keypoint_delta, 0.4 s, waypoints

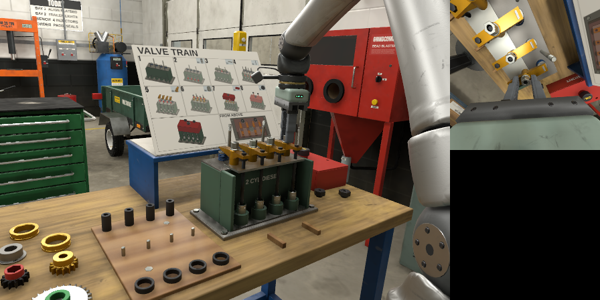R 164 179 824, 0 100 0, -16 0 99, 26. Base. Camera 366, 1 26 97, 100 -4 0

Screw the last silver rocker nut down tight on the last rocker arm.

R500500500496500525504500475 B500500500
